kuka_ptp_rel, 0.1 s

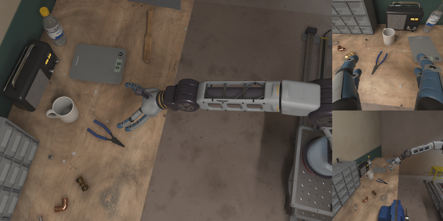R joints -4 28 83 5 20 85, 1099 62 210, 76 8 -65, 10 -100 -1, 126, tips 18 -74 147, 18 74 147, -18 74 147, -18 -74 147. Torso joints 312. Base. Camera 906 406 1247, 6 -33 -94, -97 -23 2

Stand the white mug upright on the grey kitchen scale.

PTP_REL {A1 0.01, A2 3.11, A3 -3.13, A4 -0.31, A5 -0.99, A6 -0.16}
